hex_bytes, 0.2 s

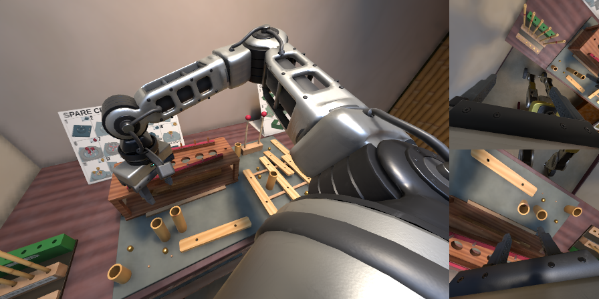R -168 330 230, 0 100 1, -44 1 -90, 54. L -440 67 -63, 0 100 0, 70 0 72, 110. Base. Head -46 40. Camera 521, 0 64 76, 100 0 0

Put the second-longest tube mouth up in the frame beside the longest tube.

9708418D67F281782C823800800800800800800000800800800800800
